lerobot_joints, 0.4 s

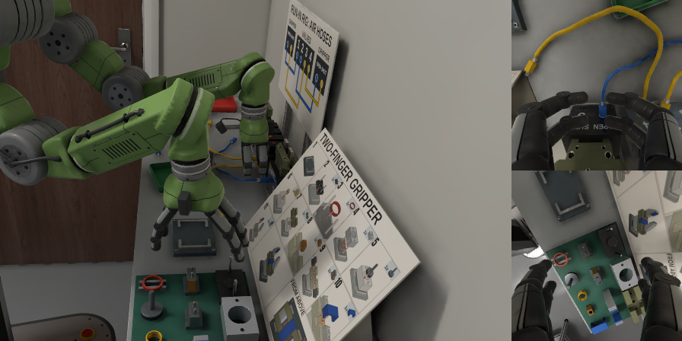R joints 39 -40 81 82 116 161 104, 358 -380 136, 14 4 -99, 85 -52 10, 126, tips 18 -74 147, 18 74 147, -18 74 147, -18 -74 147. L joints -27 35 5 72 129 135 52, 579 -53 72, 9 -5 -99, 25 97 -2, 22, tips 19 19 130, 18 -19 131, -18 -19 131, -18 19 131. Torso joints 746. Base. Camera 185 -992 642, 34 80 -49, 94 -34 10
{"right_j1.pos": 38.8, "right_j2.pos": -40.0, "right_j3.pos": 81.1, "right_j4.pos": 81.8, "right_j5.pos": 116.2, "right_j6.pos": 161.3, "right_j7.pos": 104.5, "right_grip.pos": 100, "right_thumb_x.pos": 18.4, "right_thumb_y.pos": -73.8, "right_thumb_z.pos": 146.7, "right_index_x.pos": 18.4, "right_index_y.pos": 73.6, "right_index_z.pos": 146.7, "right_middle_x.pos": -18.4, "right_middle_y.pos": 73.6, "right_middle_z.pos": 146.7, "right_ring_x.pos": -18.4, "right_ring_y.pos": -73.6, "right_ring_z.pos": 146.7, "left_j1.pos": -26.7, "left_j2.pos": 35.4, "left_j3.pos": 4.9, "left_j4.pos": 72.2, "left_j5.pos": 129.5, "left_j6.pos": 135.3, "left_j7.pos": 51.6, "left_grip.pos": 18, "left_thumb_x.pos": 18.7, "left_thumb_y.pos": 19.4, "left_thumb_z.pos": 130.4, "left_index_x.pos": 18.4, "left_index_y.pos": -19.1, "left_index_z.pos": 130.8, "left_middle_x.pos": -18.4, "left_middle_y.pos": -19.1, "left_middle_z.pos": 130.7, "left_ring_x.pos": -18.4, "left_ring_y.pos": 19.3, "left_ring_z.pos": 130.7, "t1.pos": 746.5, "forward.pos": 0.0, "left.pos": 0.0, "turn_left.pos": 0.0}

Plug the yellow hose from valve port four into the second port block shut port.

{"right_j1.pos": 38.6, "right_j2.pos": -39.4, "right_j3.pos": 80.7, "right_j4.pos": 81.5, "right_j5.pos": 116.2, "right_j6.pos": 161.2, "right_j7.pos": 104.7, "right_grip.pos": 100, "right_thumb_x.pos": 18.4, "right_thumb_y.pos": -73.8, "right_thumb_z.pos": 146.7, "right_index_x.pos": 18.4, "right_index_y.pos": 73.6, "right_index_z.pos": 146.7, "right_middle_x.pos": -18.4, "right_middle_y.pos": 73.6, "right_middle_z.pos": 146.7, "right_ring_x.pos": -18.4, "right_ring_y.pos": -73.6, "right_ring_z.pos": 146.7, "left_j1.pos": -36.6, "left_j2.pos": 25.5, "left_j3.pos": 9.7, "left_j4.pos": 84.1, "left_j5.pos": 130.1, "left_j6.pos": 133.6, "left_j7.pos": 38.0, "left_grip.pos": 18, "left_thumb_x.pos": 18.7, "left_thumb_y.pos": 20.1, "left_thumb_z.pos": 130.6, "left_index_x.pos": 18.4, "left_index_y.pos": -19.3, "left_index_z.pos": 130.8, "left_middle_x.pos": -18.4, "left_middle_y.pos": -18.9, "left_middle_z.pos": 130.8, "left_ring_x.pos": -18.4, "left_ring_y.pos": 19.1, "left_ring_z.pos": 130.8, "t1.pos": 746.5, "forward.pos": 0.0, "left.pos": 0.0, "turn_left.pos": 0.0}
